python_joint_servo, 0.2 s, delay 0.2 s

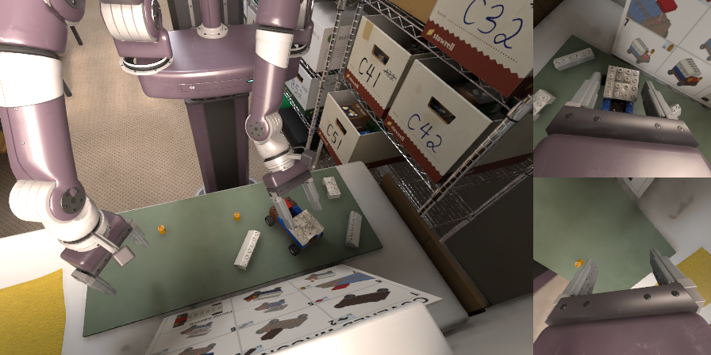R joints 17 37 39 67 10 35 102, 507 -302 102, 7 8 -99, 80 -60 0, 92. L joints -29 11 84 61 72 -35 150, 501 87 105, 69 25 -68, 34 -94 1, 73. Torso joints 843. Base. Camera 772 -114 645, -58 22 -79, 30 95 5
right.servo_j([0.295, 0.643, 0.675, 1.171, 0.172, 0.617, 1.784])
right.gripper.move(0.092)
left.servo_j([-0.498, 0.197, 1.467, 1.073, 1.249, -0.612, 2.617])
left.gripper.move(0.073)
torso.move(0.843)
base.move(0.000, 0.000, 0.000)

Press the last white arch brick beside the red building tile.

right.servo_j([0.294, 0.647, 0.673, 1.168, 0.171, 0.619, 1.785])
left.servo_j([-0.515, 0.190, 1.391, 1.184, 1.613, -0.794, 2.633])
left.gripper.move(0.080)
